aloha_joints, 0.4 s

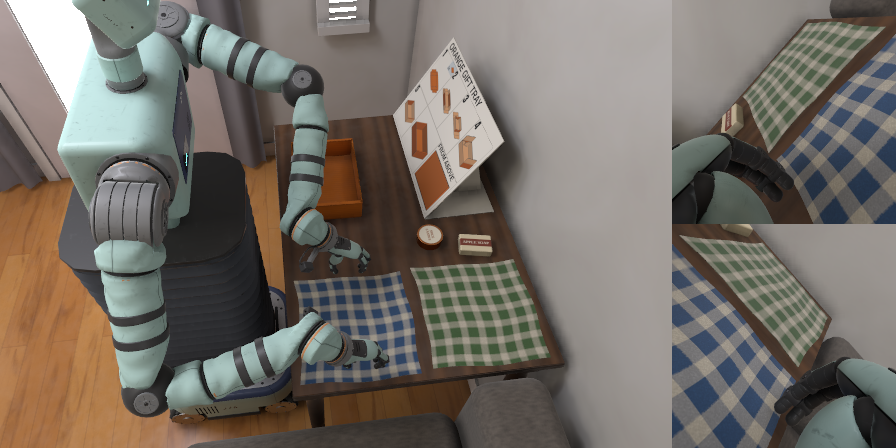R joints -7 38 -2 114 48 -72 36, 391 -362 54, 1 0 -100, 100 0 1, 45, tips 12 11 104, 18 69 105, 3 69 105. L joints 88 -3 -106 80 70 -86 145, 391 -140 68, 0 0 -100, -100 0 0, 46, tips 13 -10 104, 18 -69 105, 4 -69 105. Torso joints 297. Base. Camera 297 -761 1063, 6 60 -79, 99 -12 -1
[1.540, -0.046, -1.851, 1.395, 1.222, -1.505, 2.530, 0.57, 0.013, -0.010, 0.104, 0.018, -0.069, 0.105, 0.004, -0.069, 0.105, -0.114, 0.668, -0.031, 1.986, 0.839, -1.254, 0.622, 0.56, 0.012, 0.011, 0.104, 0.018, 0.069, 0.105, 0.003, 0.069, 0.105, 0.297, 0.000, 0.000, 0.000]

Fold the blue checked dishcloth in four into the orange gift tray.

[1.347, -0.074, -1.802, 1.273, 1.059, -1.527, 2.454, 0.57, 0.013, -0.010, 0.104, 0.018, -0.068, 0.105, 0.003, -0.069, 0.105, -0.115, 0.633, -0.063, 1.906, 0.772, -1.160, 0.566, 0.56, 0.012, 0.011, 0.104, 0.018, 0.068, 0.105, 0.003, 0.068, 0.105, 0.297, 0.000, 0.000, 0.000]
